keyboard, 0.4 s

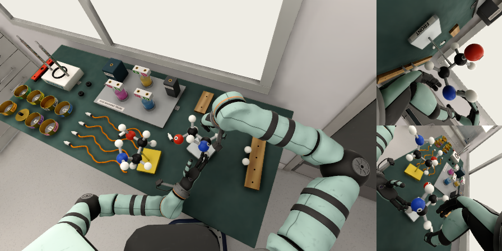R 13 606 286, 25 97 -7, -72 23 65, 48, tips 13 9 104, 18 69 106, 3 70 106. L -56 681 226, 31 -81 49, -64 -57 -52, 53, tips 13 -7 105, 17 -72 105, 3 -73 105. Base. Camera 850, -11 88 46, 99 13 0

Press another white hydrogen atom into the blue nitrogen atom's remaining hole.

R> d28 f21 w2 i1 e2 j3 x1 L> a3 r1 w3 i9 q7 j12 x1
